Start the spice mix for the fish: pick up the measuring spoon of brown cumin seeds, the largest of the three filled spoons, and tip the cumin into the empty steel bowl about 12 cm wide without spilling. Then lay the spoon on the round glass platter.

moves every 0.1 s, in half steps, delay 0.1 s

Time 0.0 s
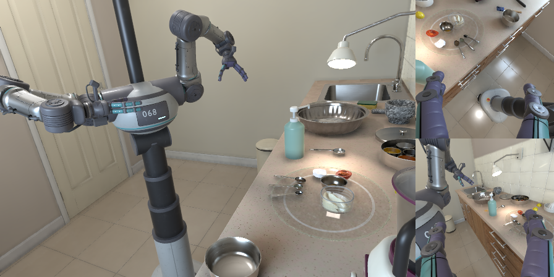C522 R447539425581507558558504418083t500450596i508549597m492549597e367525430 L519545507507573432403488477083t500550596i508451597m492451597e484497494

hold
R500504500 L500504500
R500514500e500514500 L500514500e500514500
R500528500e500530500 L500528500e500532500
R500542500e500542500 L500542500e500542500
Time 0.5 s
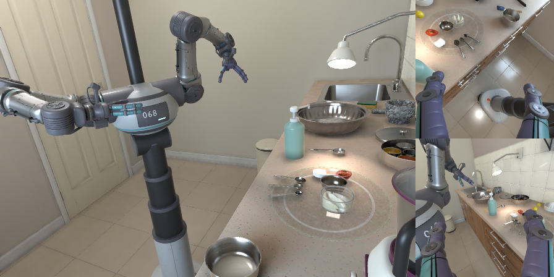C522 R447541425581507558558504418083t500450596i508549597m492549597e367526430 L519548507507573432403488477083t500550596i508451597m492451597e484497494

R500550500e499546498 L500552500e503542501
R500550500e499546498 L500550500e504542503
R500544500e500542500 L500544500e501542502
R500540500e500540500 L498540501e500542500
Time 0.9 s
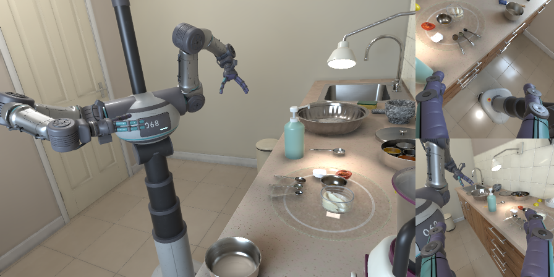C522 R447552425581507558558504418083t500450596i508549597m492549597e367535430 L519558507507573432403488477083t500550596i508451597m492451597e485506495

R501538502e500540500 L499538503e500542500
R501542502e500542500 L500540500e500542500
R498542501e500542500 L500542500e500542500
R498540501e498542501 L500540500e500542500
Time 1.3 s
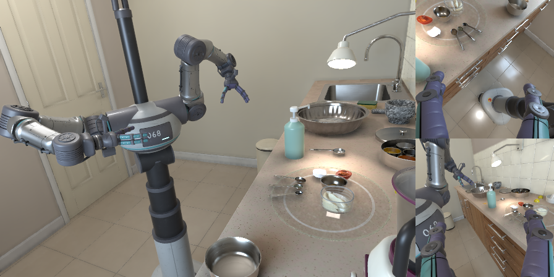C522 R447561425581507558558504418083t500450596i508549597m492549597e367544430 L519567507507573432403488477083t500550596i508451597m492451597e485515495

R500540500e500542500 L500540500e500542500
R500538500e500540500 L500538500e498542501
R500528500e499536503 L500530500e495542498
R500514500e499522503 L500514500e495528498
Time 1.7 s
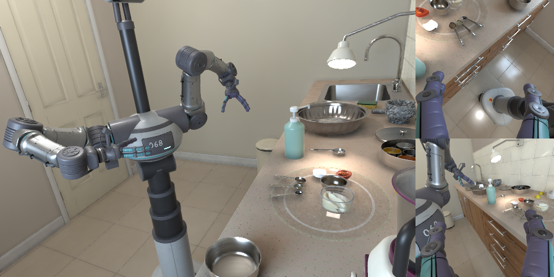C522 R447569425581507558558504418083t500450596i508549597m492549597e367553430 L519576507507573432403488477083t500550596i508451597m492451597e485524495

hold
hold
hold
hold
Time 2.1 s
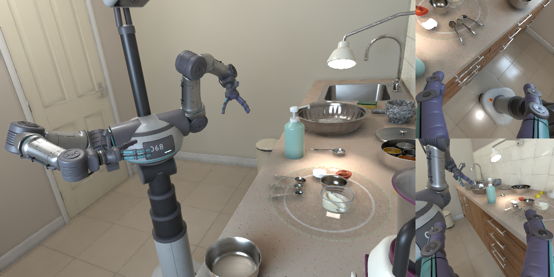C522 R447570425581507558558504418083t500450596i508549597m492549597e367556430 L519576507507573432403488477083t500550596i508451597m492451597e484528494

hold
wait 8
L522502486503494501500t500499500i500501500m500501500
L546506468504488503500t500496500i500504500m500504500
L567510451507482505500t500492500i500508500m500508500
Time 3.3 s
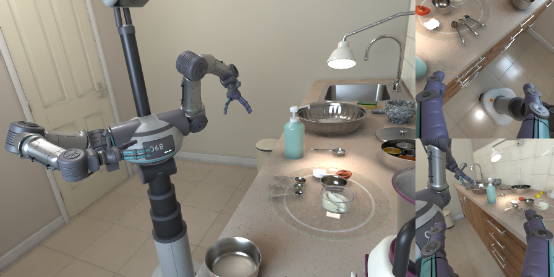C522 R447570425581507558558504418083t500450596i508549597m492549597e367556430 L522577505508574433404488475083t500549596i508451597m492451597e485528493

L577514440507480505500t500490497i500510497m500510497e532536446
L583516435507478505500t500489493i500510493m500510493e534542445
L585518434508476507500t500491491i500510490m500510490e532542453
L585520434508476507500t500492490i500510490m500510490e528542460
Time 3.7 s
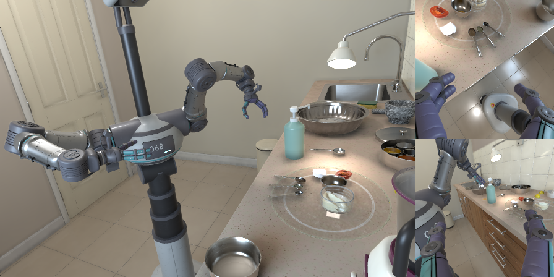C522 R447570425581507558558504418083t500450596i508549597m492549597e367556430 L539580492515578439410485460061t500537592i508465593m492465593e491536483

L584520432509474504500t500492493i500510493m500510493e528544464
L581524431510474506500t500490497i500510497m500510497e529546469
L578528431510472506500t500491499i500510499m500510499e529546473
L574536431510470506500t500491500i500511500m500511500e530550475
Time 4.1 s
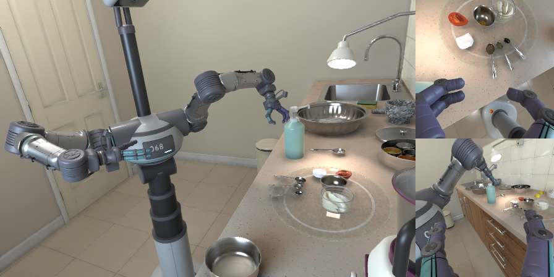C522 R447570425581507558558504418083t500450596i508549597m492549597e367556430 L557585477521583449419485443038t500526584i508477585m492477585e498545475

L565542431511468508500t500495500i500505500m500505500e526552477
L547548440511468508500t500494500i500505500m500505500e517550477
L526548452511468508500t500501500i500501500m500501500e507544478
L507544467508474507500t500502499i500503499m500503499e496536480
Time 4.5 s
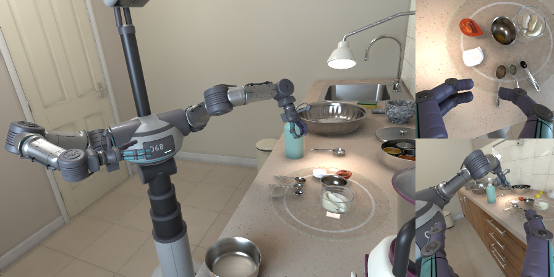C522 R447570425581507558558504418083t500450596i508549597m492549597e367556430 L569595464526588461436486425023t500518584i508484585m492484585e503556470

L496536480507480505500t500501500i500501500m500501500
L495520491t500496500
Lt500497500i500501500m500501500
L500500500500498500500t500496498i500502499m500502499
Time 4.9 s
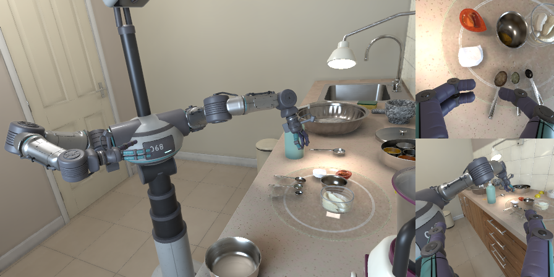C522 R447570425581507558558504418083t500450596i508549597m492549597e367556430 L569601460528591468445488417021t500518584i508486585m492486585e502562467

L500500500t500497500i500499500m500499500
Lt500498500i500499500m500499500
L498502501
L488514495503502501500
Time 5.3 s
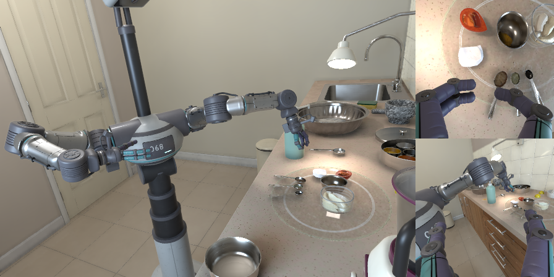C522 R447570425581507558558504418083t500450596i508549597m492549597e367556430 L569601460528591469446488417018t500515584i508486584m492486584e502562466

L477528487505502502500
L468544479513502507500
L464554476520502512500
L468554479524502515500
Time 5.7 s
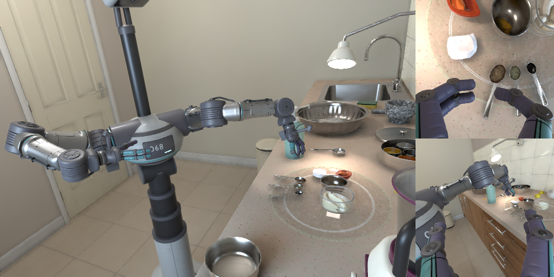C522 R447570425581507558558504418083t500450596i508549597m492549597e367556430 L564609456524594475445492417018t500515584i508486584m492486584e499564464

L475550484523502513500e493536488
L484546491516502509500e497536490
L490540494509502504500
L496524497505500502500
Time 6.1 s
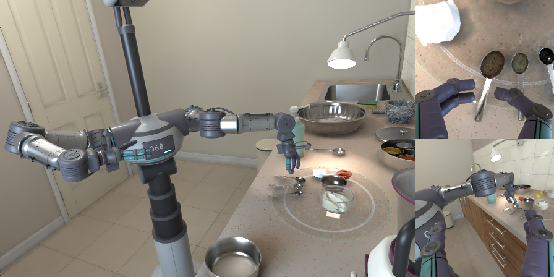C522 R447570425581507558558504418083t500450596i508549597m492549597e367556430 L559619454516598488444499417018t500515584i508486584m492486584e497572461

hold
L500500500500500500500
L500498500
hold
L498506501
L497514499498498501500
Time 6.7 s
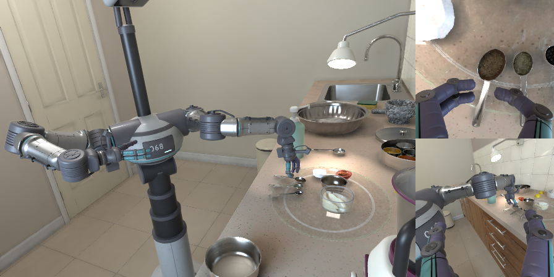C522 R447570425581507558558504418083t500450596i508549597m492549597e367556430 L559621453516598490444500417018t500515584i508486584m492486584e497573461

L499516498
L500512500
hold
hold
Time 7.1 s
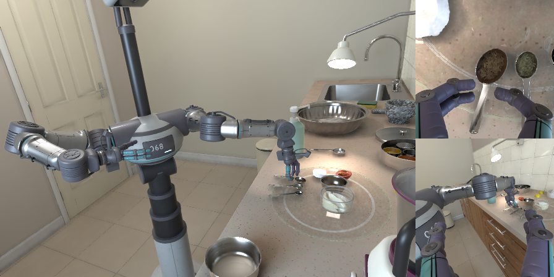C522 R447570425581507558558504418083t500450596i508549597m492549597e367556430 L559624453516598489445499416018t500515584i508486584m492486584e497575461

Lt500499500i500501500m500501500
Lt500495500i500505500m500505500
hold
Lt500496500i500505500m500505500
Lt500497500i500505500m500505500
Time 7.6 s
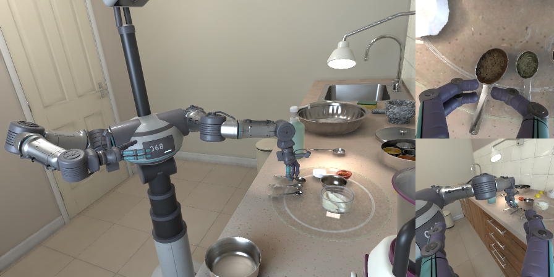C522 R447570425581507558558504418083t500450596i508549597m492549597e367556430 L559624453516598489445499416010t500511584i508489585m492489585e497575461

Li500505500m500505500
Lt500497500i500505500m500505500
Lt500497500i500505500m500505500
Lt500496500i500505500m500505500
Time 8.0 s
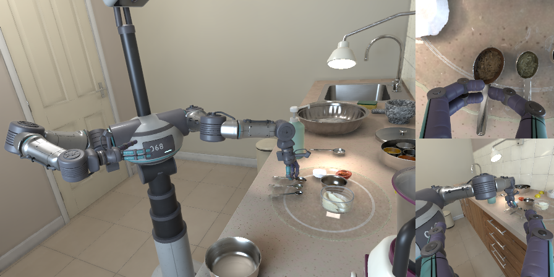C522 R447570425581507558558504418083t500450596i508549597m492549597e367556430 L559624453516598489445499416003t500509584i508494585m492494585e497575461

Lt500498498i500501499m500501499
Li500501498m500501498
hold
hold
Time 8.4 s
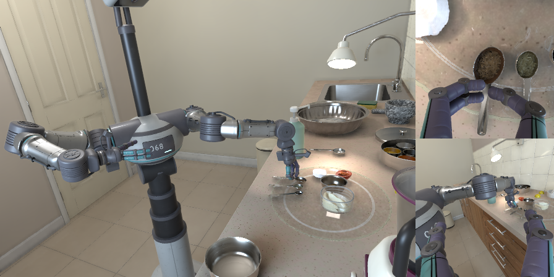C522 R447570425581507558558504418083t500450596i508549597m492549597e367556430 L559624453516598489445499416003t500509584i508495585m492495585e497575461

L500498500t500497498i500502499m500503499
L500496500
L501494502
L501494502
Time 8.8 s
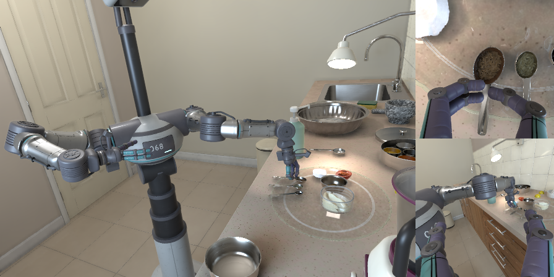C522 R447570425581507558558504418083t500450596i508549597m492549597e367556430 L559624453516598489445499416003t500509584i508495585m492495585e497575461

L500492500
L498488501
L498484501
L500480500
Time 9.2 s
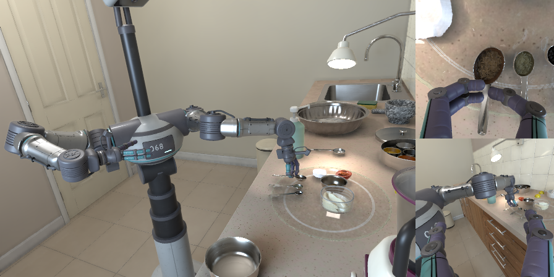C522 R447570425581507558558504418083t500450596i508549597m492549597e367556430 L559622453516598489445499416003t500509584i508495585m492495585e497574461

L500478500
L500478500
L500484500
hold
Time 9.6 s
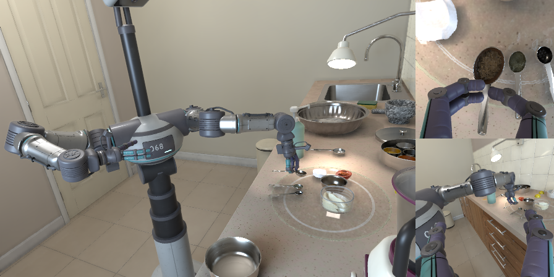C522 R447570425581507558558504418083t500450596i508549597m492549597e367556430 L559618453516598489445499416003t500509584i508495585m492495585e497571461

hold
hold
L487486489498492501500
L471472472497484504500
L455468454497480506500e464494492
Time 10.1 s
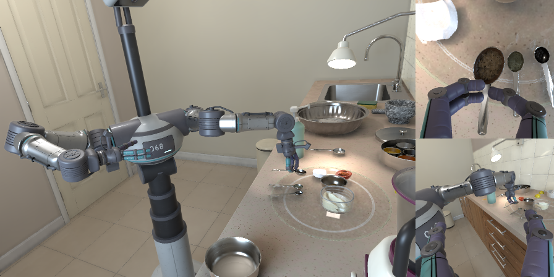C522 R447570425581507558558504418083t500450596i508549597m492549597e367556430 L558616452516598489447499415003t500509584i508495585m492495585e496570461

L443470440495478507500
L441478436495480507500e462470500
L443482440495482507500e474440514
L441484436493484508500e481440519
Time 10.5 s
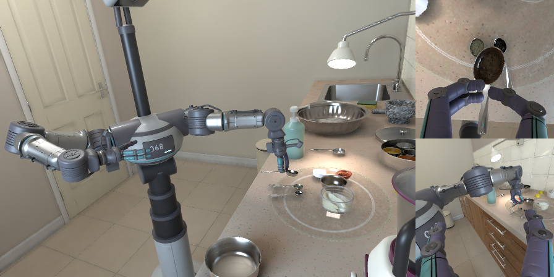C522 R447570425581507558558504418083t500450596i508549597m492549597e367556430 L545610439512599488462493408003t500509584i508495585m492495585e486563461

L433486430491484509500e484454517
L427488423491484509500e486468512
L426490422490484510500e489482508
L426492422488484511500e493492504
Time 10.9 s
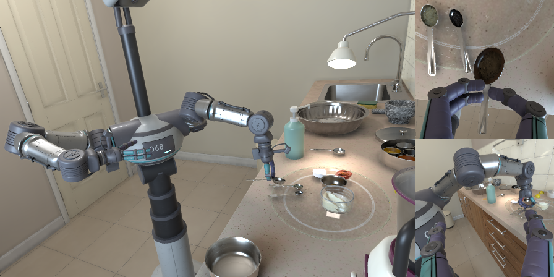C522 R447570425581507558558504418083t500450596i508549597m492549597e367556430 L530607424507598483474486405003t500509584i508495585m492495585e483556464

L426494422488482511500e495504498
L426494422485482510500e496510493
L426498422483484511500e500518491
L427498423483486514500e503526489
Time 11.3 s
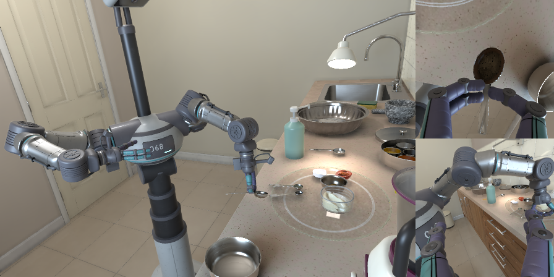C522 R447570425581507558558504418083t500450596i508549597m492549597e367556430 L516606409503597476485476404003t500509584i508495585m492495585e482557463

L427500423481486515500e504536486
L428502425476486515500e504536486
L429504431472486515500t500498499i500503499m500503497e499530489
L440502444470490516500e495520491
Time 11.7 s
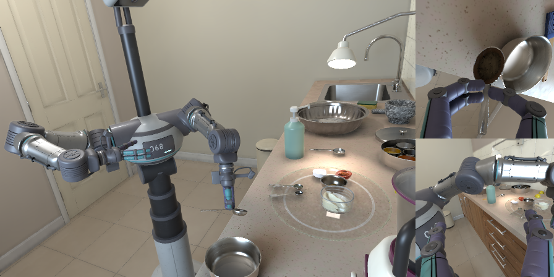C522 R447570425581507558558504418083t500450596i508549597m492549597e367556430 L501606392497592462498462408003t500509584i508495585m492495585e483563461

L458502456474494514500e498514496
L478502471479498511500
L491502487
hold
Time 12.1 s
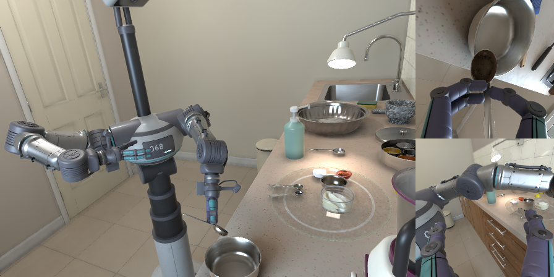C522 R447570425581507558558504418083t500450596i508549597m492549597e367556430 L491607382490583445508445417002t500509585i508497584m492495584e483567460

Lt500496498m500502500
hold
hold
hold
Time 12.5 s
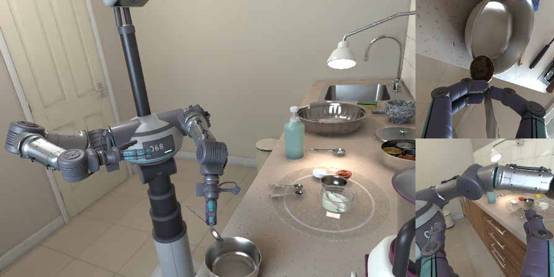C522 R447570425581507558558504418083t500450596i508549597m492549597e367556430 L491607381489582444508444417001t500509585i508497584m492495584e483567460

hold
hold
hold
hold
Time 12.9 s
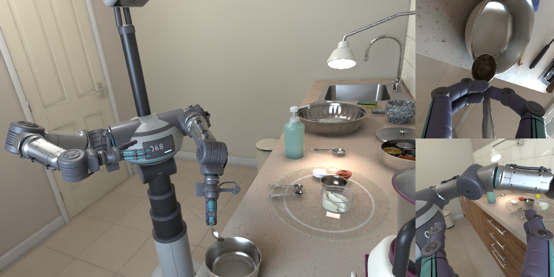C522 R447570425581507558558504418083t500450596i508549597m492549597e367556430 L491607381489582444508444417001t500508585i508497584m492494585e483567460

hold
hold
hold
hold
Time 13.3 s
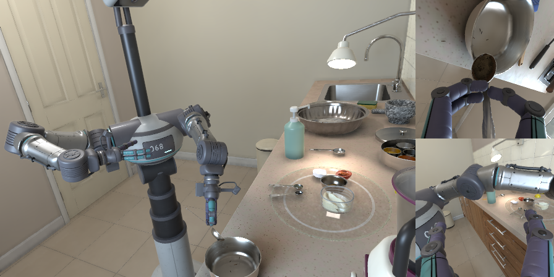C522 R447570425581507558558504418083t500450596i508549597m492549597e367556430 L491607381489582444508444417001t500508585i508497584m492494585e483567460

hold
hold
hold
hold
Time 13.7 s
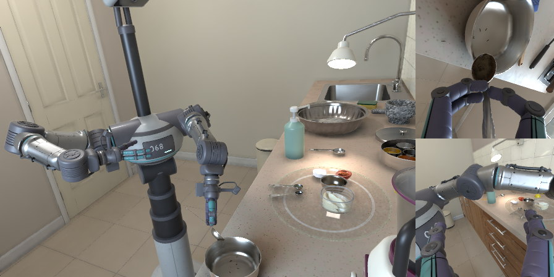C522 R447570425581507558558504418083t500450596i508549597m492549597e367556430 L491607381489582444508444417001t500508585i508497584m492494585e483567460

L503496496497504495500
L502494492494510489500
L502494492492514486500
L503496494491516484500
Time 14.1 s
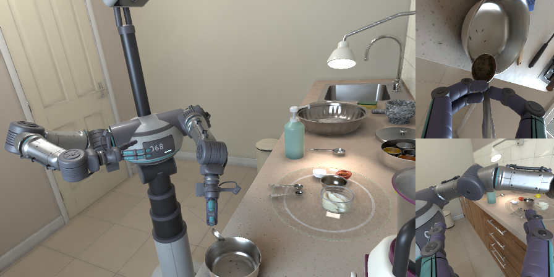C522 R447570425581507558558504418083t500450596i508549597m492549597e367556430 L491606380490581442503442418001t500508585i508497584m492494585e483568459

L505496493491520482500
L506494490487522480500
L507496487484522479500
L507498483482522480500
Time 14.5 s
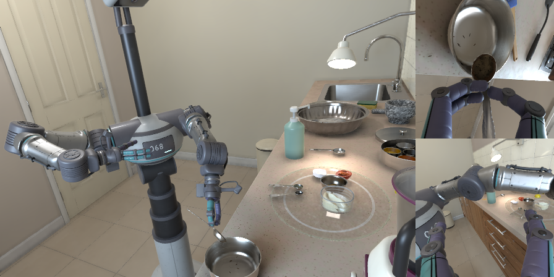C522 R447570425581507558558504418083t500450596i508549597m492549597e367556430 L492605378492578438484437424001t500508585i508497584m492494585e483567459

L508500477477516487500
L509502475471510497500
L509502475470504507500
L511504478470500516500
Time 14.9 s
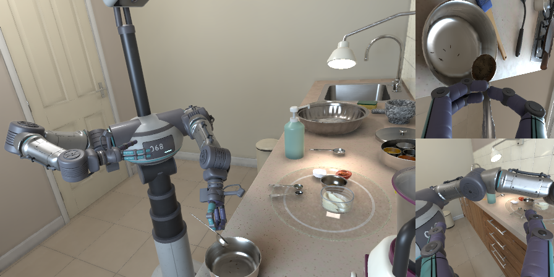C522 R447570425581507558558504418083t500450596i508549597m492549597e367556430 L493605374491567426469428438001t500508585i508497584m492494585e486569459

L510504485472496520500
L510502493473496521500
L506500499474498523500
L504500503476498527500
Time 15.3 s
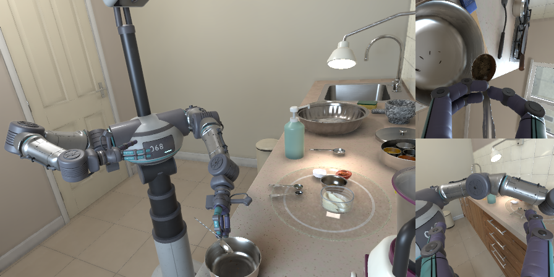C522 R447570425581507558558504418083t500450596i508549597m492549597e367556430 L495606370485548414481413455001t500508585i508497584m492494585e493571460

L503498505478498527500
L505496504478500527500
L505494504478500527500
L506494503479500529500
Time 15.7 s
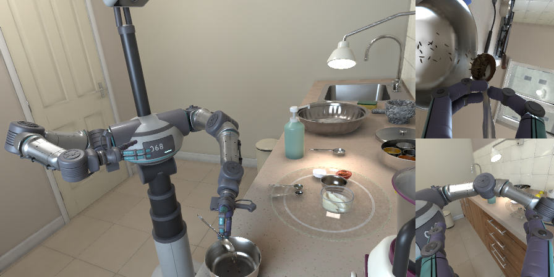C522 R447570425581507558558504418083t500450596i508549597m492549597e367556430 L496606371478530407500405469001t500508585i508497584m492494585e505577464

L506494503482502530500
L506494503483504532500
L507494505486506533500
L507496505488506532500
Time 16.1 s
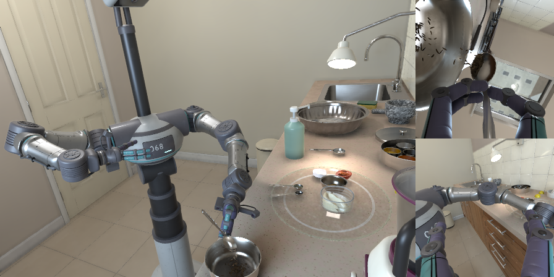C522 R447570425581507558558504418083t500450596i508549597m492549597e367556430 L498604371473511404521404482001t500508585i508497584m492494585e510586466

L505496504488506533500
L505494504488508533500
L506494506490510533500
L506496508492510532500
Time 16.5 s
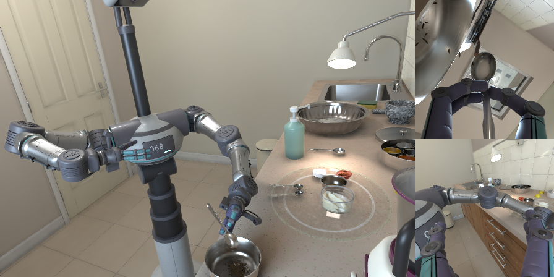C522 R447570425581507558558504418083t500450596i508549597m492549597e367556430 L499603372467496406544411489001t500508585i508497584m492494585e509590466

L504494512491510530500
L502494512494510526500
L502496508497506515500i500501500m500505498
L500498504498502505500
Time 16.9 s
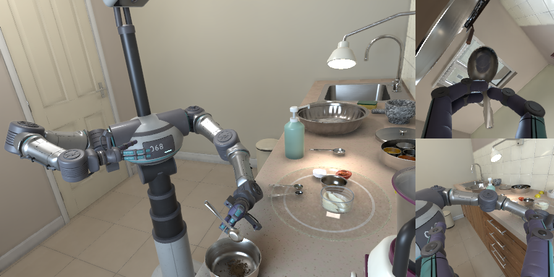C522 R447570425581507558558504418083t500450596i508549597m492549597e367556430 L500602374463483409561422490001t500508584i508497584m492494585e508593466

hold
L500500500
hold
hold
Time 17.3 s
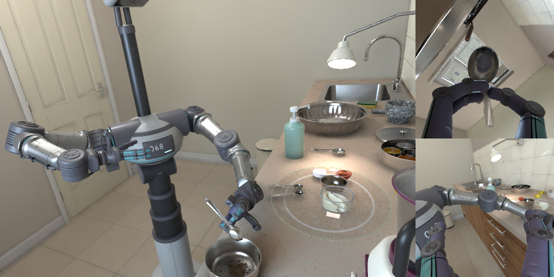C522 R447570425581507558558504418083t500450596i508549597m492549597e367556430 L501602375462481409563423490000t500508584i508498584m492494586e508594466

L498500501503502494500
L499500503509504486500
L503498505514508479500
L507498510516510475500
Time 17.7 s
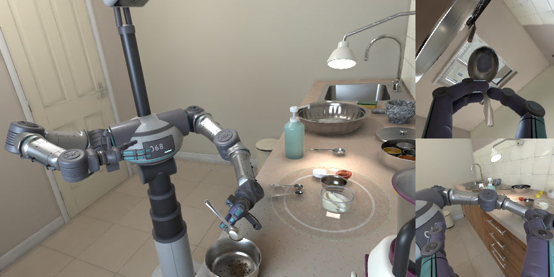C522 R447570425581507558558504418083t500450596i508549597m492549597e367556430 L500602375460485410559421487000t500508584i508498584m492494586e509592466

L518498520517510473500
L525500530518512470500
L531500536520512469500
L532500539520512469500
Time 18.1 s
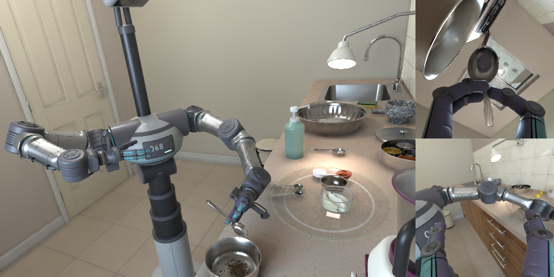C522 R447570425581507558558504418083t500450596i508549597m492549597e367556430 L503602379452506412541413472000t500508584i508498584m492494586e513584469

L535500545519512467500
L539502547519512467500
L541502551520512469500m500505496
L542502552520512469500
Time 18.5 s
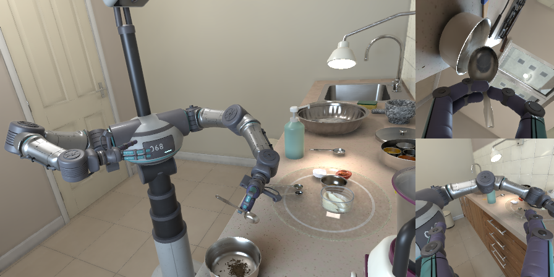C522 R447570425581507558558504418083t500450596i508549597m492549597e367556430 L511603388449530419517411457000t500508584i508498584m492494586e519574474

L545502553520512469500
L545502553520512469500
L545502555518512470500
L546504557518512470500
